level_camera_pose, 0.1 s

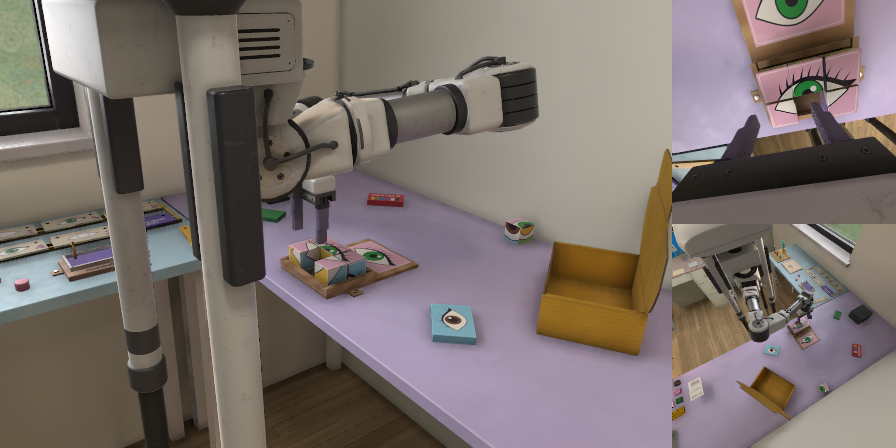R -48 437 1039, 0 100 1, 59 1 -80, 72. Base. Camera 521, 0 38 93, 100 -1 0
R488609510500600501559501420072 B500500500

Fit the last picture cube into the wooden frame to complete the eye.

R500605513501600502559501419072
